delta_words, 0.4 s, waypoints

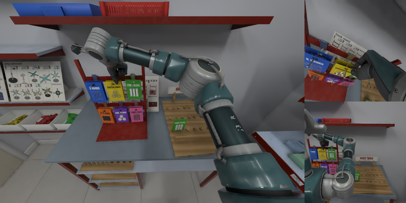R -182 246 479, -8 99 8, 11 -8 99, 0, tips 15 39 125, 17 51 125, 6 45 64, -10 42 57, -22 41 52. Base. Camera 626, 0 63 78, 100 0 0

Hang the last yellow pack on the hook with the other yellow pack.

R up 1 near 1 ccw 1 tipright 1t502510497i501496498m500500500r500500500l500500500 B500500500
